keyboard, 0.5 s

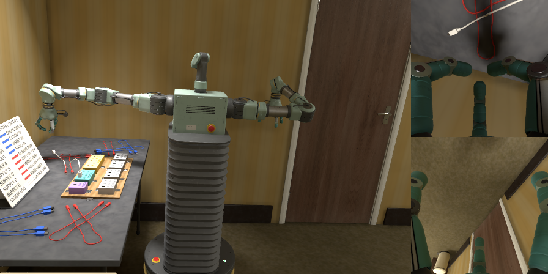R 446 445 1992, 0 100 0, -8 0 100, 142, tips 0 -82 147, 71 41 147, -71 41 147. L -855 545 1814, -14 97 20, 68 24 -70, 24, tips 0 20 133, 17 -10 133, -18 -10 133. Base. Camera 719, 2 27 96, 100 -7 0

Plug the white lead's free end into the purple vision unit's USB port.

L> a33 f63 w66 i20 q35 l5
